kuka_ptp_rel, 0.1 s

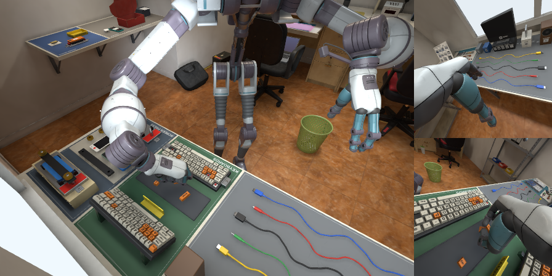R joints 62 47 -39 75 93 -86 -67, 708 -356 50, -12 0 -99, 13 99 -2, 0, tips 24 43 133, 27 72 135, 9 55 82. L joints 85 45 -57 113 48 -90 55, 731 162 291, 0 0 -100, -100 0 0, 119, tips 21 14 152, 30 -130 154, 6 -130 154. Torso joints 509. Base. Camera 1177 -274 722, -71 5 -70, 8 100 -1

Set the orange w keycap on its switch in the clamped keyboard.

R: PTP_REL {A1 -2.91, A2 1.75, A3 1.00, A4 4.86, A5 -3.29, A6 6.13, A7 10.65}
